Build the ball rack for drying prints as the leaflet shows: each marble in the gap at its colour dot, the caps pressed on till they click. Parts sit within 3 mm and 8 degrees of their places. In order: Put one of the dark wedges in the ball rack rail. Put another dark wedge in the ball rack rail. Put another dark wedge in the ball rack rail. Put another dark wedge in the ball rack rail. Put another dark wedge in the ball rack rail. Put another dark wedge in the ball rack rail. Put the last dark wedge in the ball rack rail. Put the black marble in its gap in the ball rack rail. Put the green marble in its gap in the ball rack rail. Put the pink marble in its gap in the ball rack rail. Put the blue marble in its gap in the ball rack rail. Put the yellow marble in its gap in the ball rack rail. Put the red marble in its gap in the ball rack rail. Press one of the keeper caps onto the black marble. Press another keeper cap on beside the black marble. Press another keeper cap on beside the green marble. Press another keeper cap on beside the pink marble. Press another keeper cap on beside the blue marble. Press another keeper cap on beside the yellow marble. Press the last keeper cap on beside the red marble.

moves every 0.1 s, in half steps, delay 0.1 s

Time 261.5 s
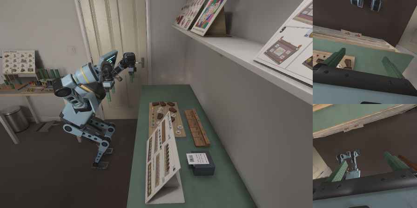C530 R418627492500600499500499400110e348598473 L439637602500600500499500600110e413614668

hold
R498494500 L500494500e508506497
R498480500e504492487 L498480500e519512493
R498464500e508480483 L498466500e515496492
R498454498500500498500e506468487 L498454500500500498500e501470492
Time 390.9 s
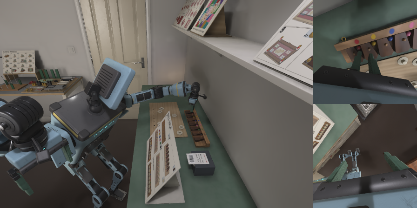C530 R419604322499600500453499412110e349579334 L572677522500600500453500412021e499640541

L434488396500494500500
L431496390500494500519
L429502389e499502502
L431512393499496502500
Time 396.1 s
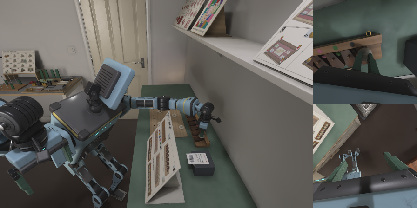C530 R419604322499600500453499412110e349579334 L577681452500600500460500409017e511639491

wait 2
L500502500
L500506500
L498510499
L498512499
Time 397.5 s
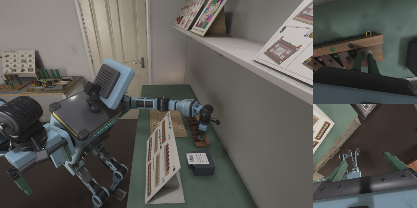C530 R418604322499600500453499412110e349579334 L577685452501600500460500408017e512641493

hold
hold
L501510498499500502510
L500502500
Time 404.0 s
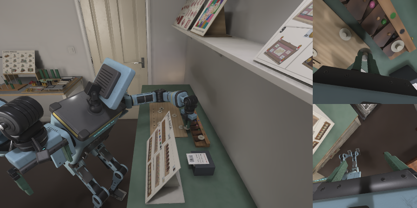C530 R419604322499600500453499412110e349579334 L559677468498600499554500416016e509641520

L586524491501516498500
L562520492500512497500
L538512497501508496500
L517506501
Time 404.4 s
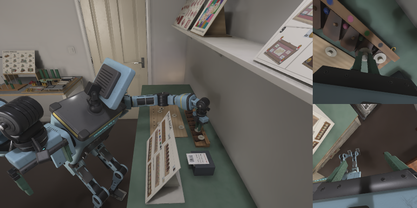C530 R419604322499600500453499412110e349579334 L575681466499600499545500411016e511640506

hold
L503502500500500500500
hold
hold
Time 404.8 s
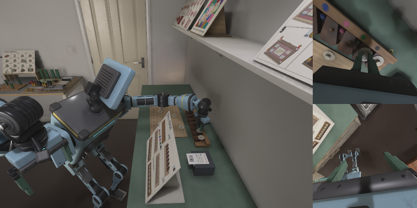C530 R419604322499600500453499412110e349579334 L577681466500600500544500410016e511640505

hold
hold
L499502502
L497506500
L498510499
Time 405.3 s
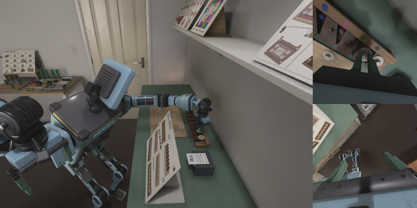C530 R419604322499600500453499412110e349579334 L577681466500600500544500410016e511640506

L498512499
L500512500
L500510500
L500512500
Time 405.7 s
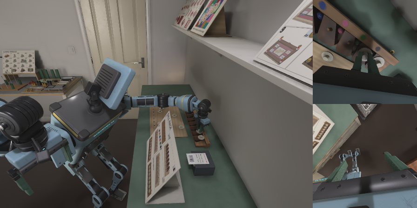C530 R419604322499600500453499412110e349579334 L577684466500600500544500410016e511641506

L500512500
L500512500
L500514500
L500518500
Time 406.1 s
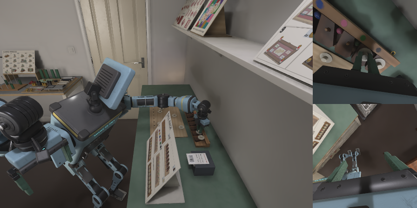C530 R419604322499600500453499412110e349579334 L577685466500600500544500410016e511642506

L500520500
L500520500
hold
hold
L499510502502500501510
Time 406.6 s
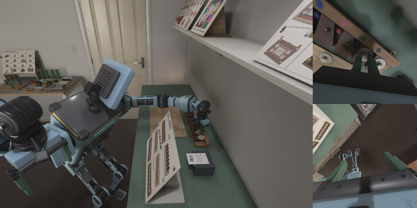C530 R418604322499600500453499412110e349579334 L577685466501600499544499410016e511642507

L497502500
L497500500
L500496497
L501486498
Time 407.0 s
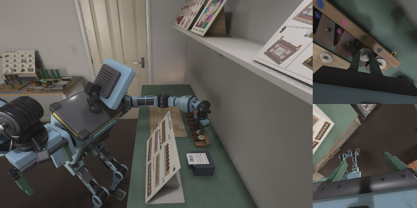C530 R419604322499600500453499412110e349579334 L576685466500600500544500410026e511642507

L499474502
L488460509
L477450520
L455462538
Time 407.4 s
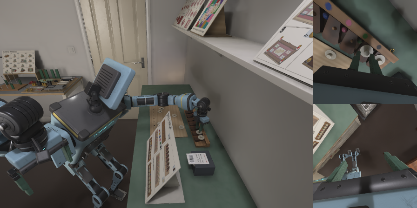C530 R419604322499600500453499412110e349579334 L575679467500600500544500410026e511640508

L434482555502500501500e476502600
L420500567e466506613
L415514571500500503514
L422534561
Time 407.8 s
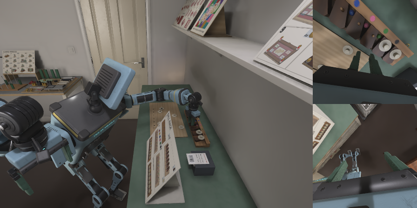C530 R419604322499600500453499412110e349580334 L558677481500600501544501410031e504641534

L439546549500500500500
L459544534
L474530520
L485516509
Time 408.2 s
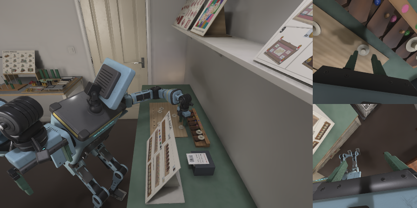C530 R419604322499600500453499412110e349579334 L548685489500600501544501410040e496644546

hold
L500502500
hold
hold
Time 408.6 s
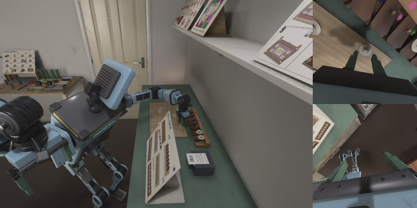C530 R419604322499600500453499412110e349579334 L547686490500600501544501410040e496644546

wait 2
L503506500
L504514501
L503526500
L503532500
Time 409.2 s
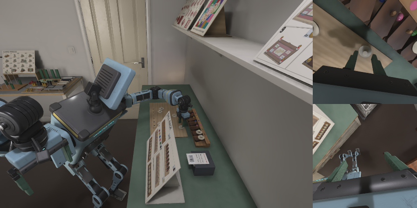C530 R419604322499600500453499412110e349579334 L548688490500600501544501410040e496644546

L500528500498500499500
L500518500
L500510500
L500502500
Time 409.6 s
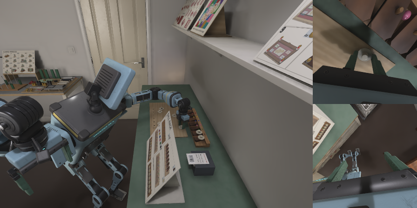C530 R419604322499600500453499412110e349579334 L548693490500600500544500410040e495646547

hold
L500498500500500500460
hold
L500500500
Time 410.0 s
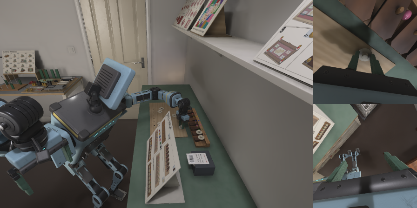C530 R419604322499600500453499412110e349579334 L548693490500600500544500410025e495646547

hold
hold
hold
L500488500
L503470500
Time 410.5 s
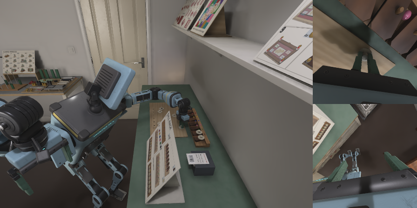C530 R419604322499600500453499412110e349579334 L548692490500600500544500410016e495646547

L511444496
L526430490
L563442478
L596466468e553478409
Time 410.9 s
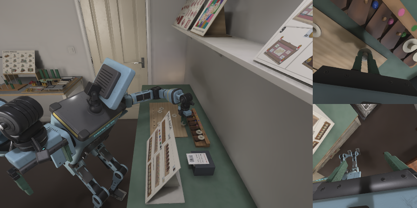C530 R419604322499600500453499412110e349579334 L552681488500600500544500410016e498644544

L603494466502500501500
L592512470
L567520479
L541516486500500497500
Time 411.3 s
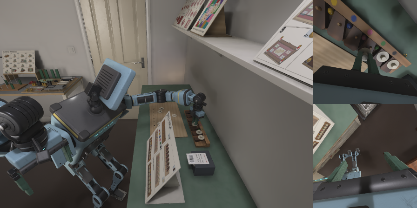C530 R419604322499600500453499412110e349580334 L573679481499600500544501410016e508640523

L521510493
hold
hold
hold
hold
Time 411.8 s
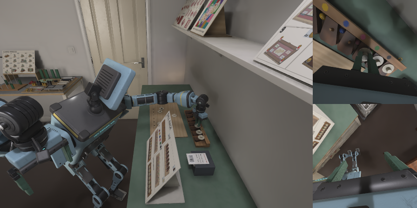C530 R419604322499600500453499412110e349580334 L576681480500600500544500410016e510640517

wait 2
L500502500
L502506501
L502510501
L499512502
L499512502
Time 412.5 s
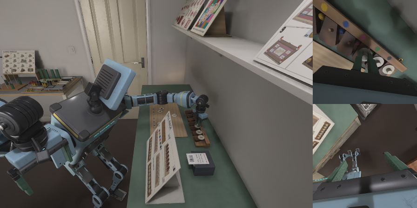C530 R419604322499600500453499412110e349580334 L577683480500600500544500410016e509641517

L500512500
L500512500
L500512500
L500510500
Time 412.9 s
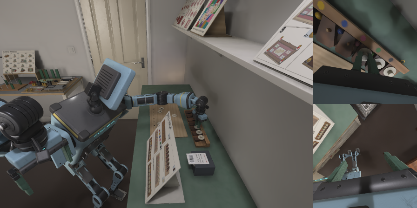C530 R419604322499600500453499412110e349580334 L576685480500600500544500410016e509642517

L500514500
L500518500
L502520501
L502518501500500503500
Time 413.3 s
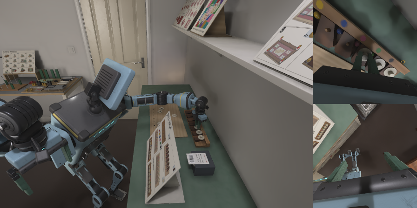C530 R419604322499600500453499412110e349580334 L576685480501600500544499410016e509642518

hold
hold
L502510501502500501510
L502502501
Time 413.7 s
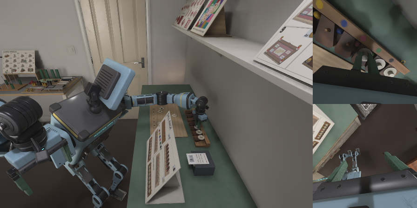C530 R418604322499600500453499412110e349580334 L576685480500600500544500410016e509643517

L500498500
L501496498
L498488499
L497476500
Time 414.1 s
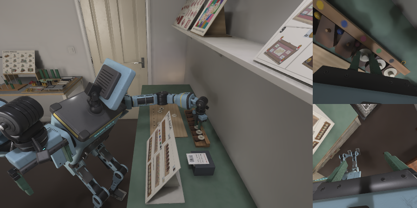C530 R419604322499600500453499412110e349580334 L577685480500600500544500410026e509642517

L492460504
L479450507
L451462515
L423480524
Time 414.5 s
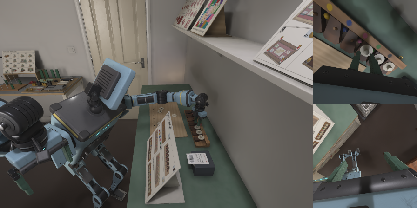C530 R419604322499600500453499412110e349580334 L574678481500600500544500410026e509639519

L403490534
L393494536500500500514
L386496536e444502595
L382498535e441498586
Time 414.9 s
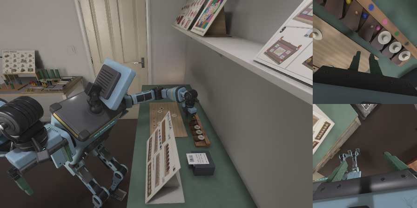C530 R419604322499600500453499412110e349580334 L555675487500600500544500410030e501641539

L383504536e439494579
L383512536502500501500
L390520534
L397528531
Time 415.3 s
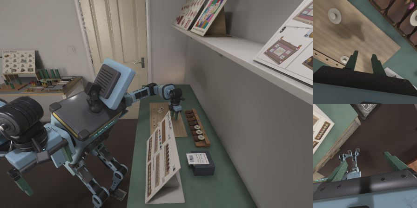C530 R419604322499600500453499412110e349579334 L526676496501600501544501410040e483640560

L411536527
L427540522
L451534515
L468522508
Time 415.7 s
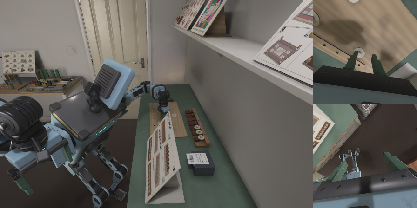C530 R419604322499600500453499412110e349579334 L510683501500600501544501410040e473640568

L485510503
hold
L500500500
hold
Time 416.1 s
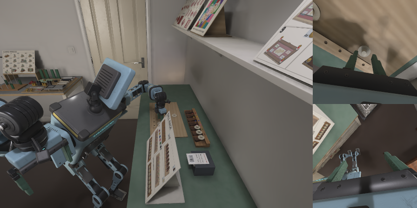C530 R419604322499600500453499412110e349579334 L506686502499600501544501410040e470640570

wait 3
L497506500
L494514501498500499500
L496526502
L497534500
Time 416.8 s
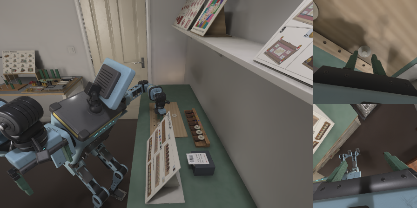C530 R419604322499600500453499412110e349579334 L505688502500600500544500410040e469640570

L497530500
L500520500
hold
L500502500
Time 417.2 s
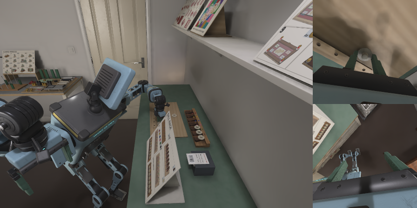C530 R419604322499600500453499412110e349579334 L505694502500600500544500410040e468640571

L500500500500500500460
hold
hold
hold
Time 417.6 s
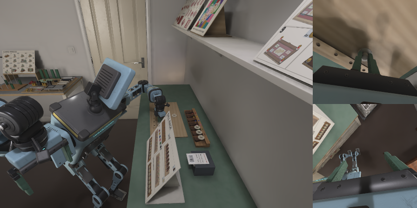C530 R419604322499600500453499412110e349579334 L505693502500600500544500410017e468640571

hold
hold
L500486500
L502470501
L510448500
